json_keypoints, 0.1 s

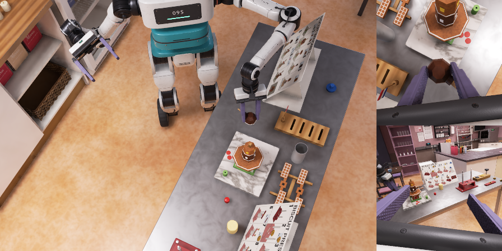R 350 -340 396, 82 55 -16, 51 -82 -26, 128. L 563 259 180, 30 1 -95, 4 -100 0, 51. Base. Camera 1384 2 1725, -47 -1 -88, 11 99 -7
{"right": {"points": [251.9, -406.3, 414.6, 312.4, -279.0, 415.2, 387.3, -400.4, 376.0]}, "left": {"points": [527.6, 257.6, 294.9, 564.7, 224.2, 180.3, 561.6, 294.7, 180.4]}, "base": [0.0, 0.0, 0.000]}

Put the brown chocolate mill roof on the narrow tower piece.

{"right": {"points": [251.8, -406.5, 414.5, 312.2, -279.1, 415.1, 387.3, -400.5, 375.9]}, "left": {"points": [553.4, 232.6, 337.9, 592.8, 202.4, 223.3, 584.9, 271.3, 223.4]}, "base": [0.1, 0.0, 0.000]}
